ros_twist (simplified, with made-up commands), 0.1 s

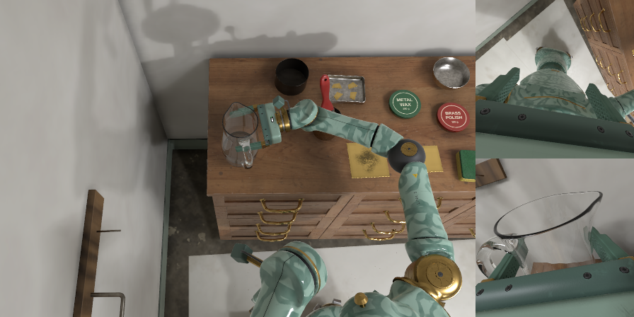R 733 -230 152, 57 81 -13, 81 -58 -1, 102. L 345 49 467, 0 0 -100, 0 -100 0, 110. Camera 344 159 1302, 26 -27 -93, -71 -70 0

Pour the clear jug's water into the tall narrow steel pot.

right_twist: {linear: {x: -0.010, y: -0.020, z: 0.099}, angular: {x: -0.04, y: 0.07, z: -0.16}}
right_gripper: {position: 0.091}
left_twist: {linear: {x: 0.004, y: -0.001, z: -0.001}, angular: {x: 0.00, y: 0.00, z: 0.00}}
left_gripper: {position: 0.110}
